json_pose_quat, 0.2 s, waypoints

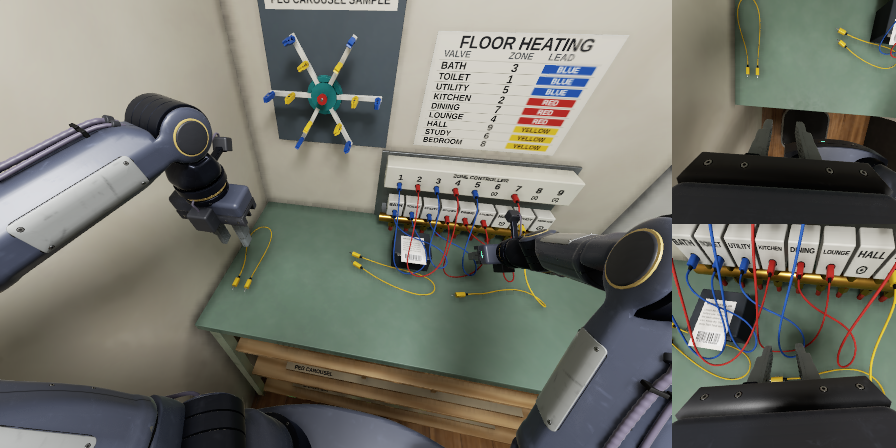R 588 -304 143, 59 13 -80, 23 -97 0, 32. L 346 259 363, 15 0 -99, 0 -100 0, 32. Base. Camera 54 15 709, 72 13 -69, 18 -98 0
{"right": {"position": [0.588, -0.304, 0.143], "rotation": [0.035, -0.941, -0.108, -0.317], "gripper": 0.032}, "left": {"position": [0.346, 0.259, 0.363], "rotation": [0.001, 0.997, 0.000, 0.077], "gripper": 0.032}, "base": [0.000, 0.000, 0.000]}

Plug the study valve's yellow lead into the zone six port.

{"right": {"position": [0.581, -0.307, 0.143], "rotation": [0.085, -0.913, -0.255, -0.307]}}
